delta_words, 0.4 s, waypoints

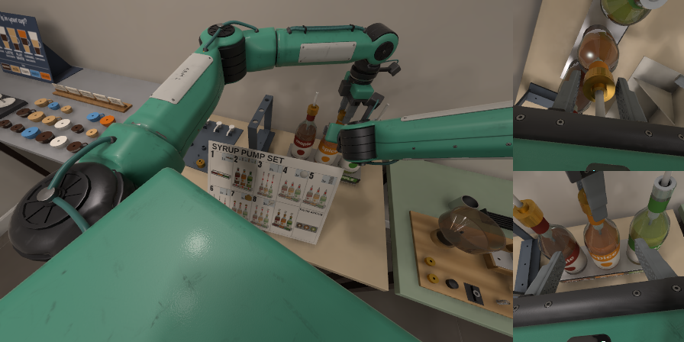R 266 397 426, 26 59 76, 95 1 -32, 90. L 295 397 513, 1 100 -1, -2 -1 -100, 45. Base. Head 35 54. Camera 688, 0 82 58, 100 0 0

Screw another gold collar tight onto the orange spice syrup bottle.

R down 1 tipaway 0 L right 0 ccw 53 tipleft 1 B500500500
